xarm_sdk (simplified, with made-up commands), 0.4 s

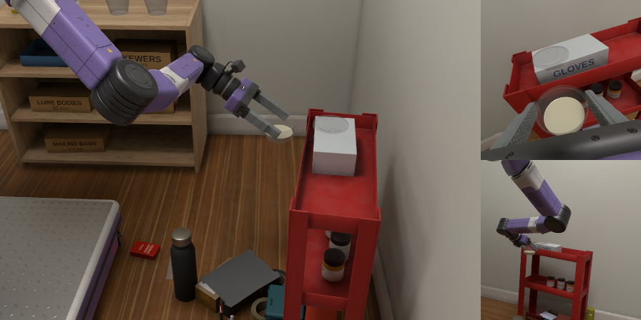R 881 116 566, 82 -20 -53, -24 -97 0, 84. Camera 853 -1076 1256, -5 83 -56, 100 6 -1
arm.set_servo_cartesian([881.5, 116.4, 565.7, -179.5, -57.8, -14.1])
arm.set_gripper_position(648)

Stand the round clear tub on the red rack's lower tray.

arm.set_servo_cartesian([880.9, 115.8, 528.8, -179.4, -57.8, -14.2])
arm.set_gripper_position(629)
